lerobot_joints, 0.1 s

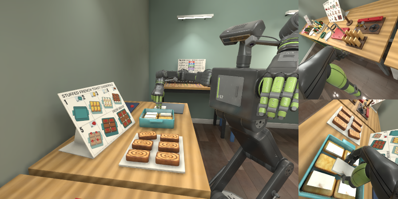R joints 102 94 -97 125 107 -61 -27, 348 -312 966, 0 -1 -100, 58 82 -1, 34, tips 15 23 125, 24 72 126, 6 71 126, -10 40 65, -21 39 58. L joints 107 82 -62 128 83 -109 63, 351 369 1140, 1 0 -100, -91 -42 -1, 96, tips 15 12 123, 21 -106 124, 4 -106 125, -13 -107 122, -28 -104 102. Torso joints 385. Base. Camera 760 621 1247, -33 -92 -23, -94 34 0
{"right_j1.pos": 101.9, "right_j2.pos": 93.8, "right_j3.pos": -97.3, "right_j4.pos": 124.7, "right_j5.pos": 107.4, "right_j6.pos": -60.9, "right_j7.pos": -27.2, "right_grip.pos": 35, "right_thumb_x.pos": 15.2, "right_thumb_y.pos": 22.7, "right_thumb_z.pos": 124.6, "right_index_x.pos": 23.8, "right_index_y.pos": 71.8, "right_index_z.pos": 125.6, "right_middle_x.pos": 6.3, "right_middle_y.pos": 71.3, "right_middle_z.pos": 125.7, "right_ring_x.pos": -10.2, "right_ring_y.pos": 40.4, "right_ring_z.pos": 64.6, "right_little_x.pos": -21.5, "right_little_y.pos": 39.1, "right_little_z.pos": 57.8, "left_j1.pos": 106.7, "left_j2.pos": 82.1, "left_j3.pos": -62.2, "left_j4.pos": 127.6, "left_j5.pos": 83.1, "left_j6.pos": -109.1, "left_j7.pos": 62.9, "left_grip.pos": 100, "left_thumb_x.pos": 15.0, "left_thumb_y.pos": 12.0, "left_thumb_z.pos": 123.1, "left_index_x.pos": 21.1, "left_index_y.pos": -105.7, "left_index_z.pos": 124.2, "left_middle_x.pos": 4.0, "left_middle_y.pos": -106.2, "left_middle_z.pos": 125.3, "left_ring_x.pos": -12.5, "left_ring_y.pos": -106.9, "left_ring_z.pos": 121.5, "left_little_x.pos": -28.1, "left_little_y.pos": -104.4, "left_little_z.pos": 102.2, "t1.pos": 385.2, "forward.pos": 0.0, "left.pos": 0.0, "turn_left.pos": 0.0}

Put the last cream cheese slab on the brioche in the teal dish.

{"right_j1.pos": 99.7, "right_j2.pos": 91.7, "right_j3.pos": -98.1, "right_j4.pos": 128.7, "right_j5.pos": 108.3, "right_j6.pos": -59.0, "right_j7.pos": -29.5, "right_grip.pos": 33, "right_thumb_x.pos": 15.1, "right_thumb_y.pos": 24.0, "right_thumb_z.pos": 124.4, "right_index_x.pos": 23.8, "right_index_y.pos": 71.3, "right_index_z.pos": 125.5, "right_middle_x.pos": 6.3, "right_middle_y.pos": 70.1, "right_middle_z.pos": 125.4, "right_ring_x.pos": -10.2, "right_ring_y.pos": 40.5, "right_ring_z.pos": 64.9, "right_little_x.pos": -21.5, "right_little_y.pos": 39.1, "right_little_z.pos": 58.8, "left_j1.pos": 106.7, "left_j2.pos": 82.0, "left_j3.pos": -62.2, "left_j4.pos": 127.5, "left_j5.pos": 83.1, "left_j6.pos": -109.2, "left_j7.pos": 62.9, "left_grip.pos": 100, "left_thumb_x.pos": 15.0, "left_thumb_y.pos": 12.0, "left_thumb_z.pos": 123.1, "left_index_x.pos": 21.1, "left_index_y.pos": -105.6, "left_index_z.pos": 124.2, "left_middle_x.pos": 4.0, "left_middle_y.pos": -106.2, "left_middle_z.pos": 125.3, "left_ring_x.pos": -12.6, "left_ring_y.pos": -106.9, "left_ring_z.pos": 121.5, "left_little_x.pos": -28.1, "left_little_y.pos": -104.4, "left_little_z.pos": 102.2, "t1.pos": 385.2, "forward.pos": 0.0, "left.pos": 0.0, "turn_left.pos": 0.0}
